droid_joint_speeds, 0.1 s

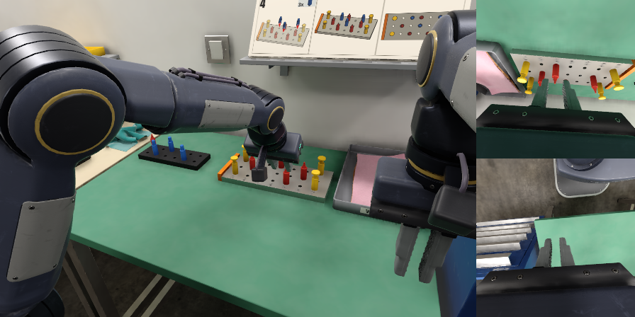R joints 14 -15 21 108 -14 88 7, 285 -255 172, 0 0 -100, 0 100 0, 13. L joints -68 48 -54 87 7 36 22, 570 -9 93, 58 0 -82, 0 100 0, 24. Torso joints 390. Base. Camera 4 -190 451, 77 40 -49, 43 -90 -7

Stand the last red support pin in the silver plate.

[0.00, 0.00, 0.00, 0.00, 0.00, 0.00, 0.00, 0.88, -0.01, -0.15, -0.04, 0.10, -0.06, -0.01, -0.07, 0.78, 0.000, 0.000, 0.000, 0.00]
